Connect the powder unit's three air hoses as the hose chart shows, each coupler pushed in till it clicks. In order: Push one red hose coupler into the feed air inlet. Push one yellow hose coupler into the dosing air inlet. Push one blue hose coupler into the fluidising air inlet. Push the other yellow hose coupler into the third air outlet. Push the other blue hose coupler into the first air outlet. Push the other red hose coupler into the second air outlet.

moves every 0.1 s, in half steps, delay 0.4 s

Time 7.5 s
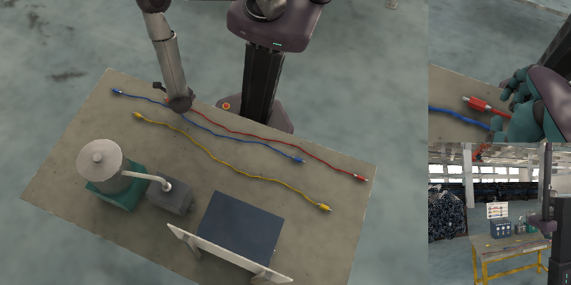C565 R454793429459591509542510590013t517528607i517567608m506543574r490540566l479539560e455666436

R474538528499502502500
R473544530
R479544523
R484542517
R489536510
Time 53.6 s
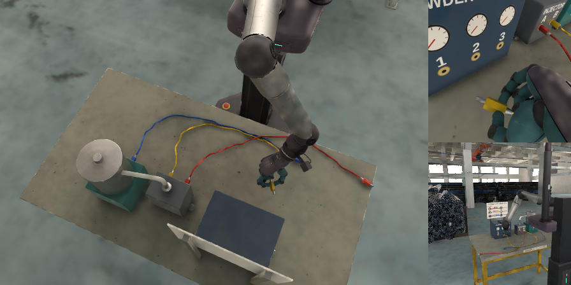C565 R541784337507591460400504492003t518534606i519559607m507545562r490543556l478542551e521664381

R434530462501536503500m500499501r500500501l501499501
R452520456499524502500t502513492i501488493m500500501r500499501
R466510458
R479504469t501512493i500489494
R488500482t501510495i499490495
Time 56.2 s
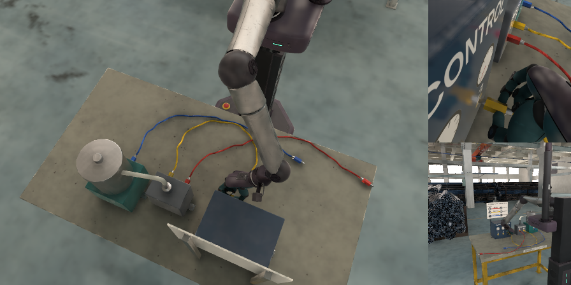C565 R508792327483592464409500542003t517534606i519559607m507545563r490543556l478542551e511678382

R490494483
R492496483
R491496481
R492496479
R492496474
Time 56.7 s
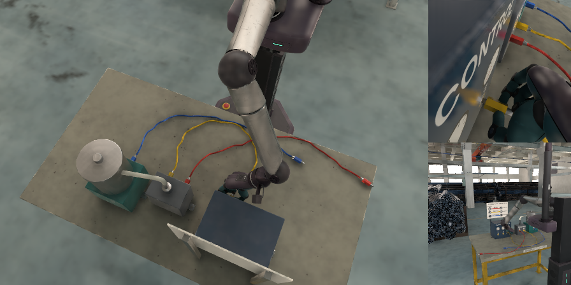C565 R508792326485593466408500540003t518534606i518559607m507545563r490543556l478542551e511678382

R491494472
R492496474
hold
hold
R494494480
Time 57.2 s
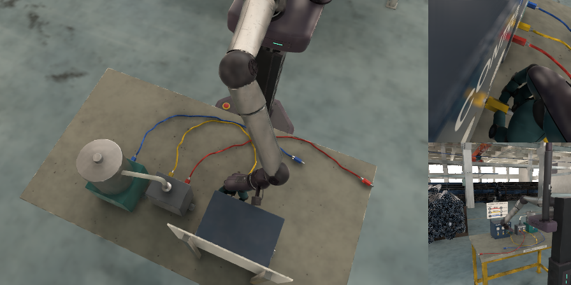C565 R508792324485593466408500540002t517535605i518559607m507545563r490543556l478542551e511679382

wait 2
R496494489
R496494498
R498494505
R498496510t504516491i504482489
R498496510t501506497i501493497
R499494508t499499499i500501500
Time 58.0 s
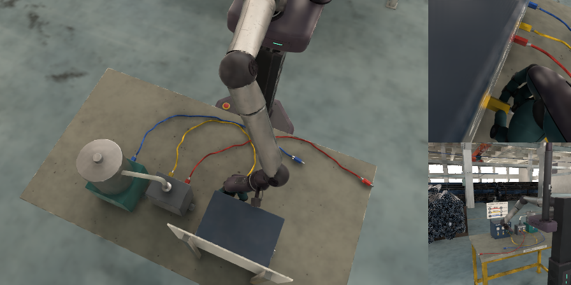C565 R507792324485593466408500540002t516536604i518560607m507545563r490543556l478542551e511680382

Rt499497500i500503500
Rt499495500i499504500
Rt500491501i499508499m500499505r500498504l501498504
Ri499506500m500498507r500499504l500499503
Rt501496501m500498508r500498507l501498506
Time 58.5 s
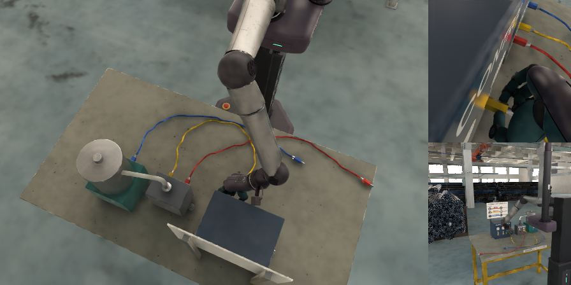C565 R507792324485593465408500540004t517534605i518561608m507545563r490543556l478542551e511678382

Rt501500500m500500506r500500504l500499503
Rr500500503l500500503
R500494504m499500502r500500502l500500502
R505476513500498500500r500500502
R513454525500492500500m500500501
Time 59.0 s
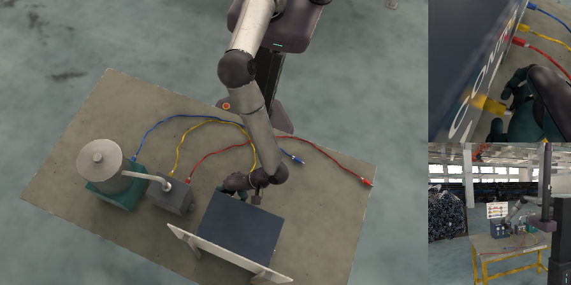C565 R507791325485593465408500540016t516525606i517569607m507543570r490541560l478540555e511678382

R534440546498476499500r500499501l501500501
R554438566499460497500r500499501
R571450580499444497500
R582466587498432495500
R587478589498426495500e502442514
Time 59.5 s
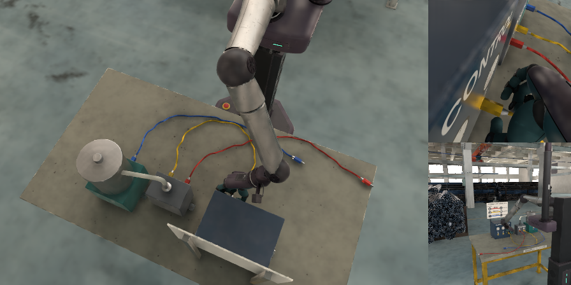C565 R508790325485593465408500539016t517525606i517569607m506543574r490541565l478539558e510675382

R590486588499424493500
R590494587501424494500
R592504583501424494500
R594514579501424494500
R595522578501426494500
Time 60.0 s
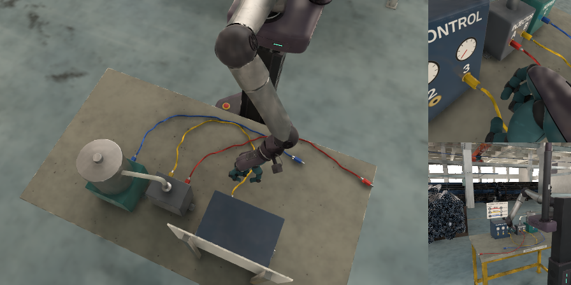C565 R523779340501592462400502502016t517525606i517569607m506544574r490540566l479539559e510658385

R595528576501424494500
R594534573502424495500e513538486
R592540570502426495500
R585546564502428495500
R571544556502438495500
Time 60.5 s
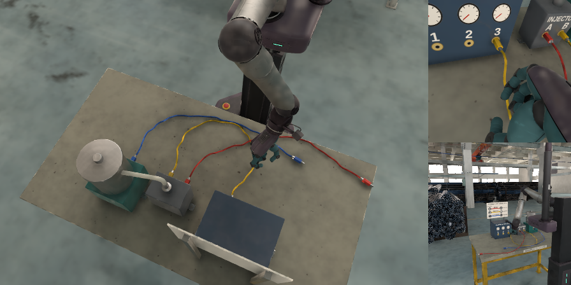C565 R542780356524592469413506451016t517525606i517569607m506544574r490540566l479539559e512655385

R555536544502452495500
R533524528502470496500
R515512515501484498500
hold
hold
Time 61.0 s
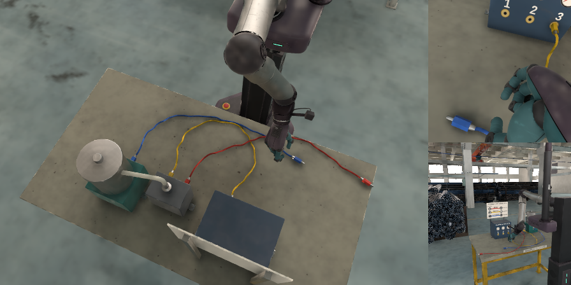C565 R561789369538591486448510415016t517525606i517569607m506544574r490540566l479539559e516664382

hold
R508508497500508500500
R517520490500516500500
R528532482498526499500
R533542480498530499500
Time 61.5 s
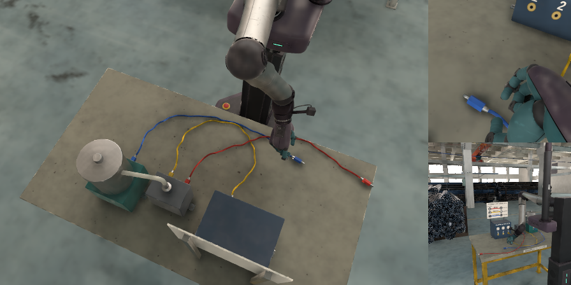C565 R566792373541591493460511409016t517525606i517569607m506544574r490540566l479539559e516667382

R530544483497526501500
R523546488499518502500
R514542493
R509538495
hold
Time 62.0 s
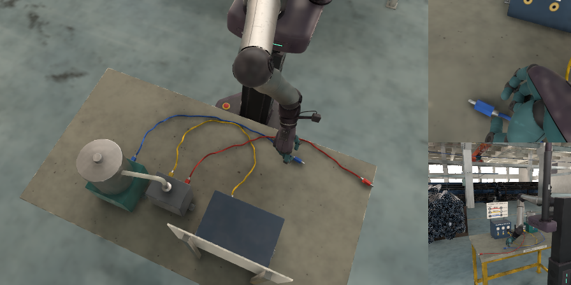C565 R570797370540591487448511415016t517525606i517569607m506544574r490540566l479539559e521673380

R502512501
hold
Rt500505501i500497502
Ri500497502
Ri500497502
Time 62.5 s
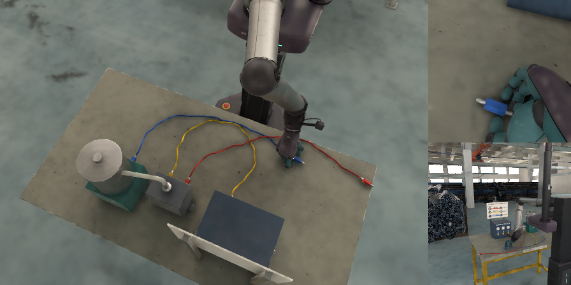C565 R572804368538591484443510418015t517525606i517568606m506544574r490540566l479539559e526681379

Ri500497502
Rt500502499i500497501
Ri500497501
Rt500499500i500497502
Rt501502498i500498500
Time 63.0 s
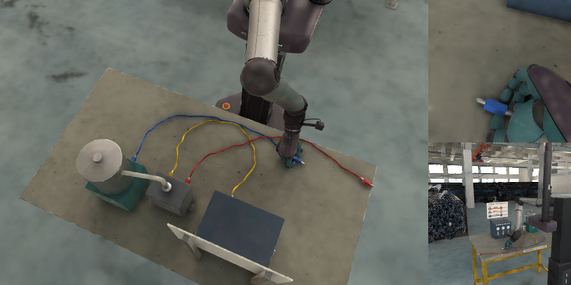C565 R572804367538591484443509419009t517530607i518564606m506544574r490540566l479539559e526682379

Rt502513494i502490496m500500498r500500498l500500498
Rt503522488i504483490m500500497r500500497
Rt503523486i504481488m500500497r500500497l501500497
Rt503524486i504480488m500500497r500500497
Rt503523487m500500497r500500497l501500498
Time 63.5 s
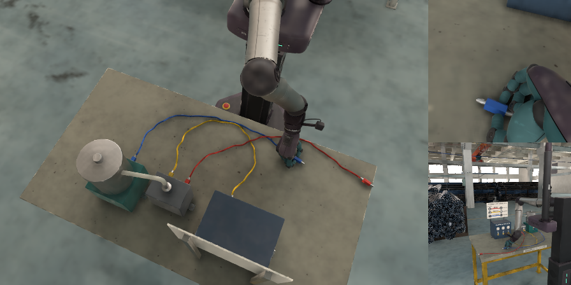C565 R572805367538591484443510418006t517531606i518561606m506544574r490540566l479539559e526682379

Rm500500497r500500497l500500498
Rt503522486m500500497r500500497l500500498
hold
Rm500500497r500501498l500501498
R499490502501500498500
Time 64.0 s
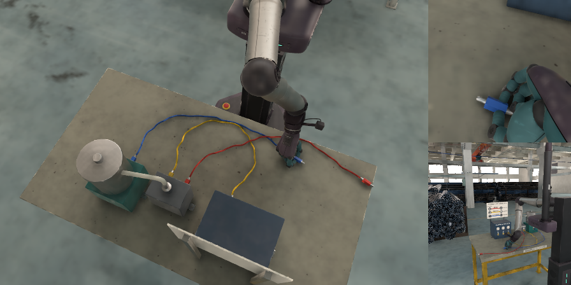C565 R573805368538591484443509418002t518535606i519560606m507544569r490540561l479539555e526682379

R500468500m500500497r499501498
R495442491501508498500
R486418478498522499500t502518489i503482489m500501498r500501499l500501499
R476416461497538501500t502514492i503485492m500501498r500501498l500501498
R467426441497554503500t501510495i501489495
R462440428498564504500t502512493i503488494m500501499r500501499l500501499e495460506
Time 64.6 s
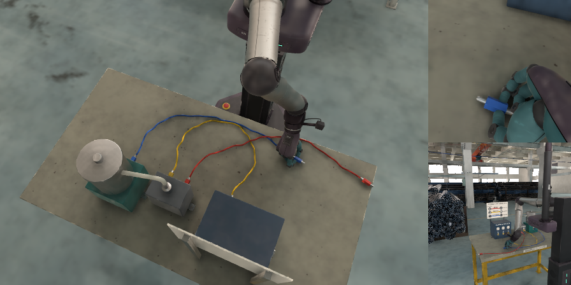C565 R573804368538591484443510419002t518535606i519560606m507544565r490541558l479540552e526681379

R456450421498572505500t502515491i503486492r500502500e494474504
R455460419498574505500t502513493i502488494m500500501
R451470419498574505500t502511494i500490495
R449482418498574505500t502514492i501488493
R447494417498574505500t502510495i501491496
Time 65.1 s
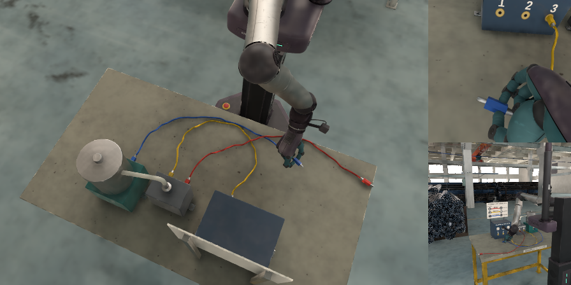C565 R568789358532591473423508436003t517534606i519559606m507545561r490542555l478542550e524668380

R447506417499574506500t502512494i502490495
R446516419500574504500t502510495i502491496
R452526421500574504500
R457536426500570504500l500500501
R461536434500560504500
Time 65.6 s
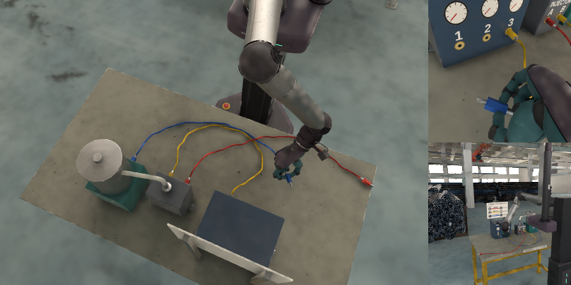C565 R557784341511591460402505482004t517534606i518559606m507545562r490543555l478542550e524669380

R466528443501544503500
R472518450501528503500t502513493i501489494
R478508457
R483502468t502510495i502491496
hold
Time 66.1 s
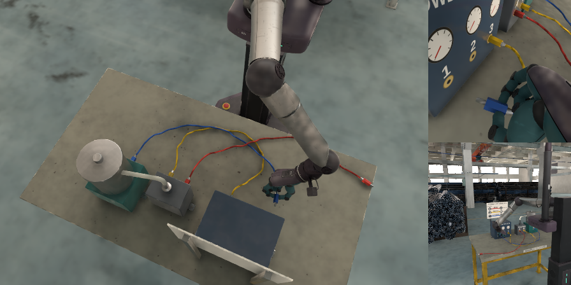C565 R547789325488591461405501532004t517534606i519559606m507545562r490544556l478542551e530683378

hold
hold
hold
R494500495
R492500490
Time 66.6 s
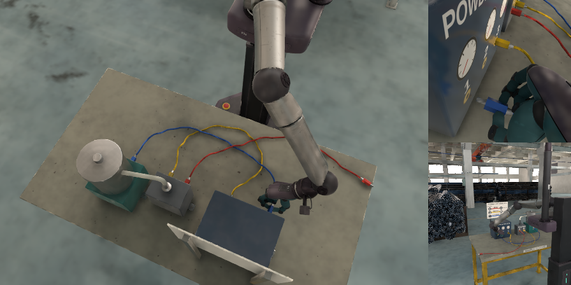C565 R542792316482592464410500543004t517533606i519559606m507545562r490544556l478542551e534691379

R489502486
R491500485
R492498488
R494496489501500498500
hold
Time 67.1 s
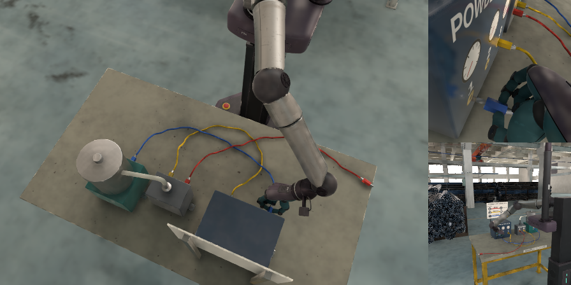C565 R542792315482591463410500543004t517533606i519559606m507545562r490544556l478542551e534691379

Rt502512494i501490495
Rt503514492i502488493
Rt504517491i503486492
Rt504519489i503483490
Rt504521487i503482488
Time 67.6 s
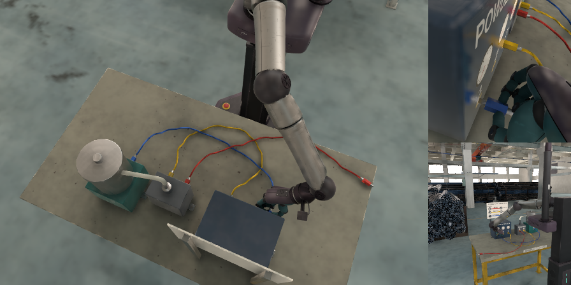C565 R540792313483592464410500543004t517534606i519559606m507545562r490544556l478542551e535693379

Rt505523486i505480487
R496496498
R494494493503502499500t505524485i505478486
R494494489
R493494486503502499500
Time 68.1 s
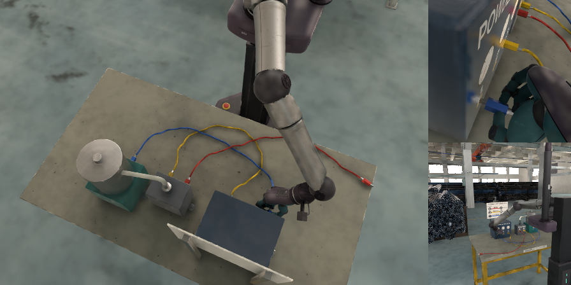C565 R540792312483592464410500543003t517534606i519559606m507545562r490544556l478542551e535693379

R494496484
R492494483
R491494481
R490494478
R489494475
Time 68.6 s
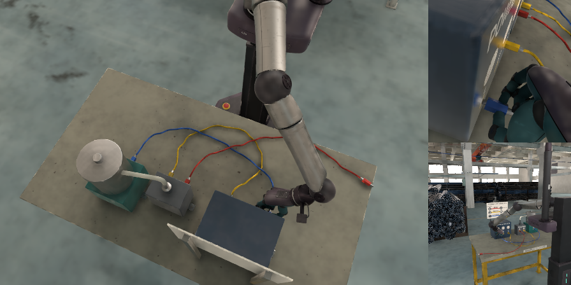C565 R540792311483592466410500544003t517534606i518559607m507545562r490544556l478542551e536694379

R488494473
R489496475
hold
hold
hold
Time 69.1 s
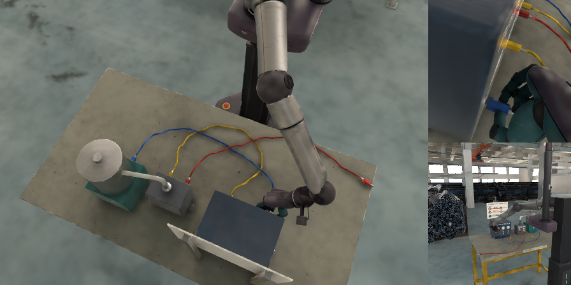C565 R540792310483592466410500544002t516535605i518560607m507545562r490544556l478542551e537696380

hold
R493494490t506522487
R496494500
R497494507
R498496510t505517490i504482489
R498496510t501506497i501493497
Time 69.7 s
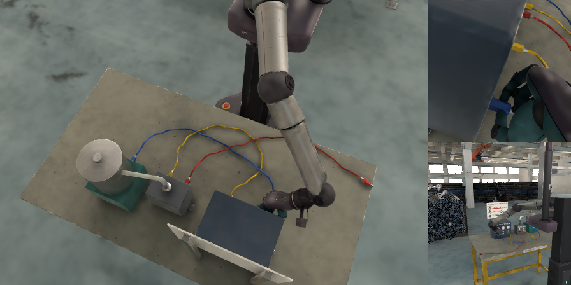C565 R539792309483592466410500544002t515536604i518560607m507545562r490544556l478542551e538697380

Rt499499499i500501500
Rt499497500i500503500
Rt499496500i499504500
Rt500491502i499508500m500499505r500498504l501498503
Rt501491502i499506500m500498507r500499503l501497504
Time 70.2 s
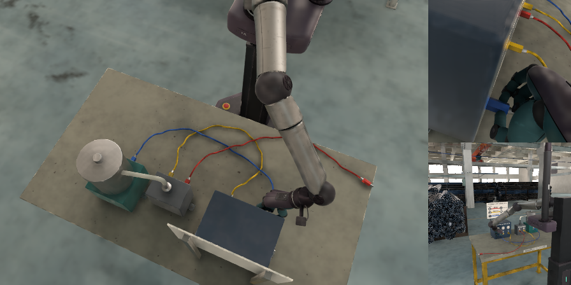C565 R539792310483592465410500544003t515535605i518560608m507545562r490544556l478542551e536695379

Rt502495501m500499508r500498506l500499503
Rt502500500m500500506r500499503l500500502
Rm500500504l500500502
R500492504m500500503r500500502
R507472514501498498500r500500503l500500502
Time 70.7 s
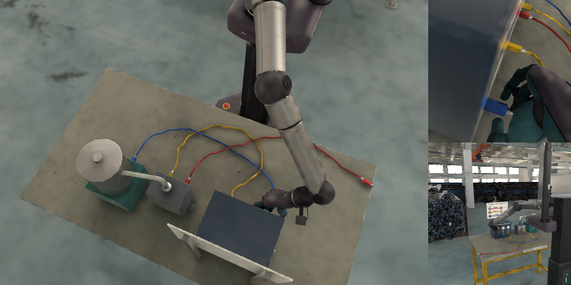C565 R539792310483592466410500544017t515524607i517569608m507543568r490542559l478540554e536694379

R517450525501494498500
R544438544499482497500r500500502l500500502
R572440559498470499500
R599454568497458497500r500499501l501500501
R612468572497450497500r500499501l501499501
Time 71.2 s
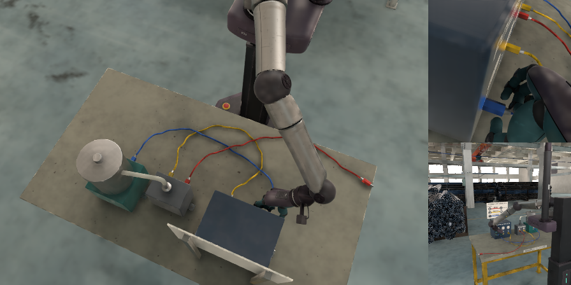C565 R540790311484593466410500543016t517525607i517569608m507543574r490541564l478540557e535693379

R619480573497446497500
R622484575500442496500
R624490571500442496500
R625494567500442496500e540482503
R627504564500442496500
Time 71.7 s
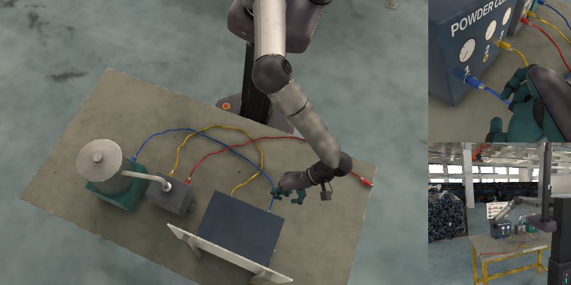C565 R557780322494592461402502520016t517526607i517569608m507543574r490540566l479539559e533678378

R628512557498442495500
R629520554498444495500
R629524554501444494500
R630528552501444494500
R627530550502442495500
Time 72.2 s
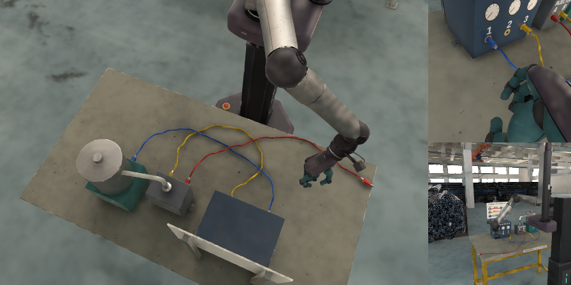C565 R583779335512592462402505480016t517526607i517569608m507543574r490540566l479539559e540672379

R625538549500442496500
R617542546500444496500
R600540541502452496500
R577534533502464496500
R547520521501478498500
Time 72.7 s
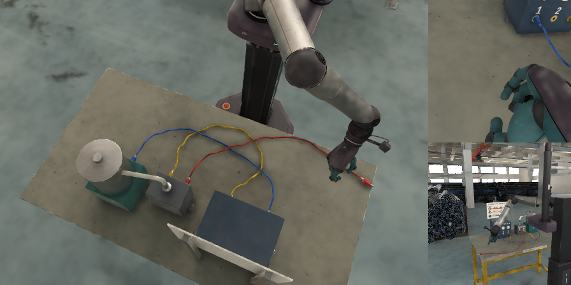C565 R610785345529591471418508444016t517526607i517569608m507543574r490540566l479539559e553675380

R523510512501488498500
hold
hold
hold
R506512492
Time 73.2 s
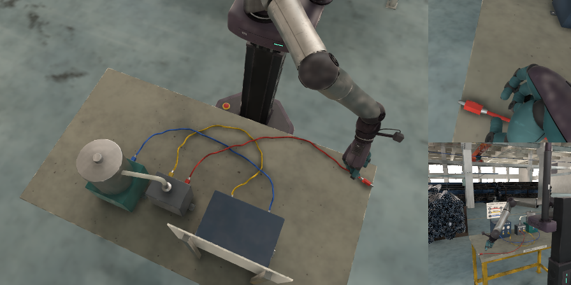C565 R628792351537591481436510424016t517526607i517569608m507543574r490540566l479539559e563680382

R514526482
R522540475
R523544473500502500500
R519542478
R514540484
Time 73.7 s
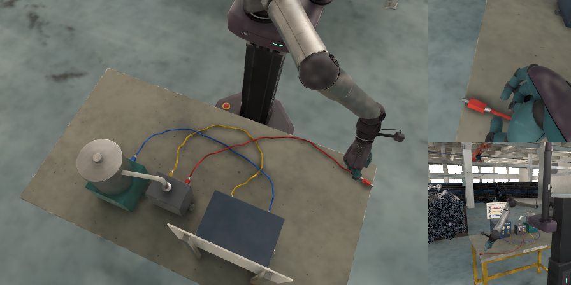C565 R629792351538591482437510423016t517526607i517569608m507543574r490540566l479539559e563681382

R508536493
R506530496
R503520499
hold
hold
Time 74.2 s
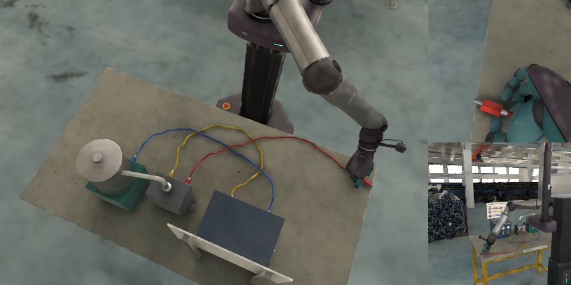C565 R633801346537591482437511423016t517526607i517569608m507543574r490540566l479539559e568689384

Rt500505500i500497502
Ri500497502
Ri500497502
Ri500497502
Rt500502500i500497502
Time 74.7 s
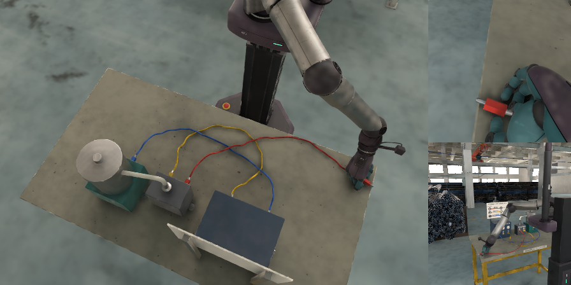C565 R634804345537591481436510423015t517526607i517567606m507543574r490540566l479539559e569693385

Ri500496501
R501506507t500499500i500499501
Rt501508496i501493497m500500499r500500499l500500499
Rt503518490i503485492m500500497r500500497l500500498
Rt503524485i504480487m500500497l501500497
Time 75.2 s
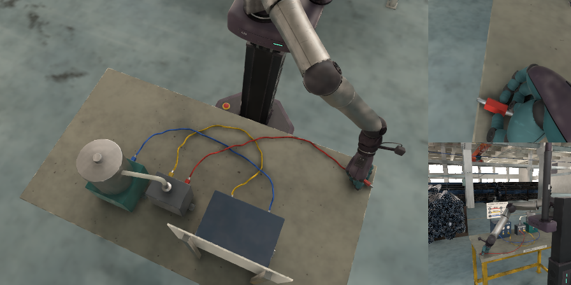C565 R633804344537591481436510423007t517531607i518562607m507543574r490540566l479539559e569693385

Ri504482489m500500497r500500497
Rt503523486i504480488m500500497r500500497l501501497
Rm500500497r500500497
Rm500500497r500500497l500500498
Rm500500497r500500497l500500498
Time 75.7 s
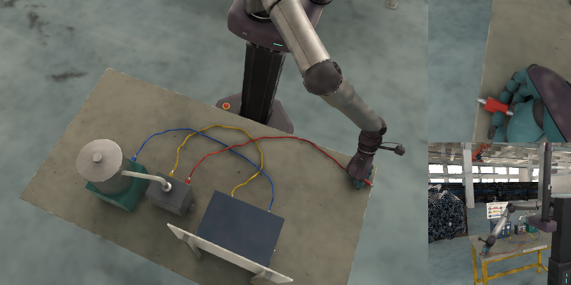C565 R634805345537591481436510423003t518534605i519559605m507544571r490540563l479539557e570693385

hold
Rm500500497r499501498l500501498
R498490504
R497466503
R484438497501506498500i504479486m500501499r500501499l500501499
